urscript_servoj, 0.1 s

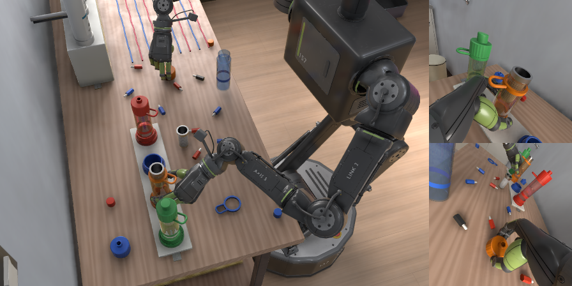R joints 97 87 -126 95 130 -44 -79, 371 -421 24, 0 0 -100, 50 87 0, 43, tips 15 19 124, 23 77 126, 6 76 125, -10 40 64, -21 39 57. L joints 45 26 -73 102 -11 -75 146, 572 42 75, 63 -53 -56, -64 -76 0, 62, tips 15 -9 125, 24 -85 125, 6 -85 125, -10 -40 66, -21 -39 60. Torso joints 413. Base. Camera 700 644 1120, -25 -53 -81, -90 43 0
servoj([1.6910, 1.5147, -2.2014, 1.6520, 2.2744, -0.7734, -1.3716]) # right
rq_move(142) # right
set_thumb([0.015, 0.019, 0.124]) # right
set_index([0.023, 0.077, 0.126]) # right
set_middle([0.006, 0.076, 0.125]) # right
set_ring([-0.010, 0.040, 0.064]) # right
set_little([-0.021, 0.039, 0.057]) # right
servoj([0.7938, 0.4528, -1.2679, 1.7826, -0.1857, -1.3020, 2.5514]) # left
rq_move(91) # left
set_thumb([0.015, -0.009, 0.125]) # left
set_index([0.024, -0.085, 0.125]) # left
set_middle([0.006, -0.085, 0.125]) # left
set_ring([-0.010, -0.040, 0.066]) # left
set_little([-0.021, -0.039, 0.060]) # left
set_torso([0.413])
set_base([0.000, 0.000, 0.0000])

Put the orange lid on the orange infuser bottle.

servoj([1.6997, 1.5216, -2.1930, 1.6595, 2.2595, -0.7856, -1.3538]) # right
rq_move(181) # right
set_thumb([0.016, 0.041, 0.119]) # right
set_index([0.022, 0.065, 0.124]) # right
set_middle([0.006, 0.065, 0.122]) # right
set_ring([-0.010, 0.040, 0.061]) # right
set_little([-0.020, 0.039, 0.055]) # right
rq_move(104) # left
set_thumb([0.015, -0.012, 0.125]) # left
set_index([0.024, -0.080, 0.125]) # left
set_middle([0.006, -0.080, 0.125]) # left
set_little([-0.021, -0.040, 0.059]) # left
set_base([0.000, 0.000, 0.0004])
